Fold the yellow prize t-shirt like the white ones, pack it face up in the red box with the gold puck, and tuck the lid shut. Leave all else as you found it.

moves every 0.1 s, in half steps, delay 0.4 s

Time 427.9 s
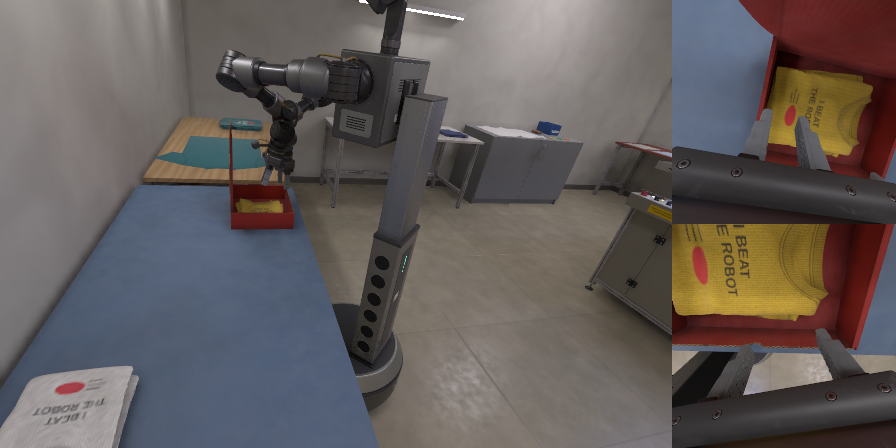C527 R456641614499600500449500586073e488543656 L442625570471595492475500597028e420523552

hold
hold
hold
hold
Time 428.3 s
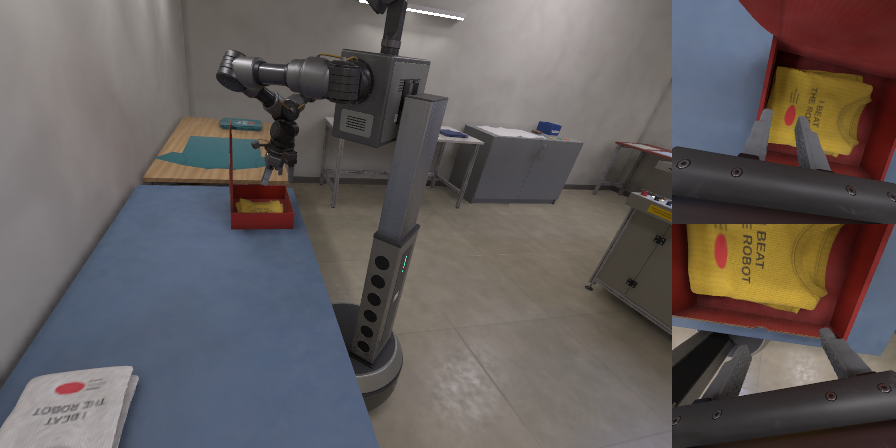C527 R457633613499600500439499579080e487535658 L442625570471595492475500597028e420523552

B500500503
B500500508
B500500514
B500500520
L499500497 B500500526
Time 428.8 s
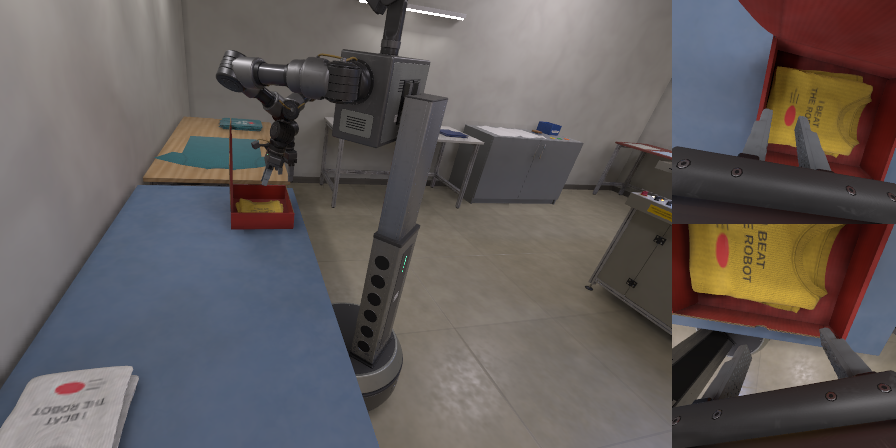C527 R458632613500600500439500579080e487534658 L442625570471595492475500597028e420523552

B500500531
B500500536
R501500498 B500500542
L501500498 B500500546
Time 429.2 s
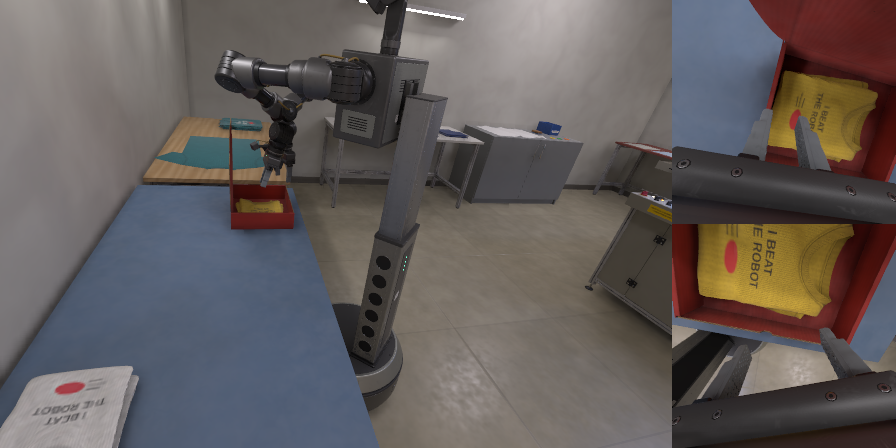C527 R455632609500600500436500576080e483534655 L441625565471595491470500596028e420523547

B500500551
R499498497 B500500556
B500500561
B500500565
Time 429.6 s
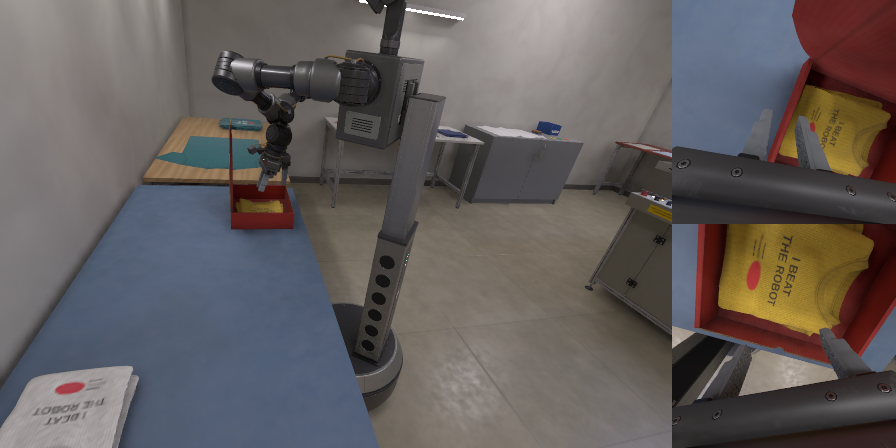C527 R451632600500600500429500570080e474534647 L441625555472595488462500592028e422523533

B500500568
B500500572
B500500576
L501500498 B500500579
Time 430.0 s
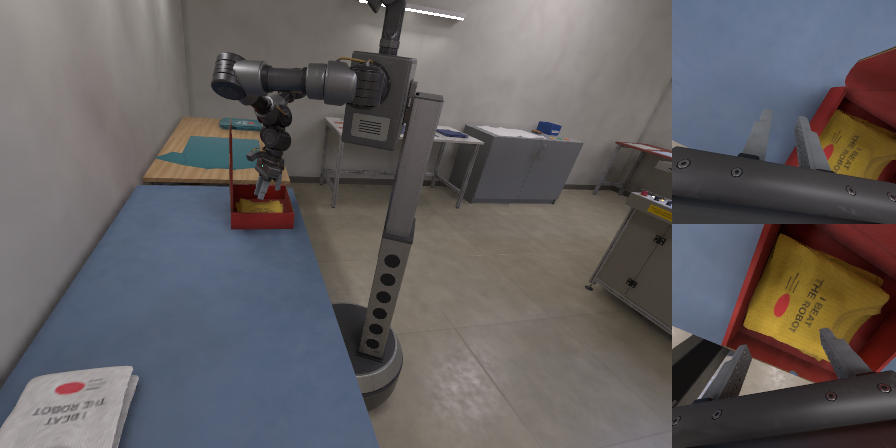C527 R446632579500600500417500556080e461534633 L444625534475595484445500584028e428523513

R501500498 B500500580
B500500584
B500500584
B500500587
